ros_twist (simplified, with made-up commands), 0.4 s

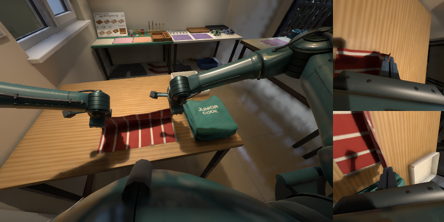R 507 -111 917, 49 0 -87, 87 0 49, 2. L 505 227 909, 48 41 -78, 87 -12 47, 2. Base. Head -10 46. Camera 108 -14 1316, 68 -12 -72, -17 -98 0

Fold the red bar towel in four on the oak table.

right_twist: {linear: {x: -0.122, y: 0.003, z: -0.047}, angular: {x: 0.01, y: -0.14, z: 0.00}}
right_gripper: {position: 0.001}
left_twist: {linear: {x: -0.107, y: 0.004, z: -0.042}, angular: {x: 0.02, y: -0.14, z: -0.02}}
left_gripper: {position: 0.001}
cmd_vel: {linear: {x: 0.000, y: 0.000}, angular: {z: 0.000}}
head: {pan: 0.00, tilt: 0.00}
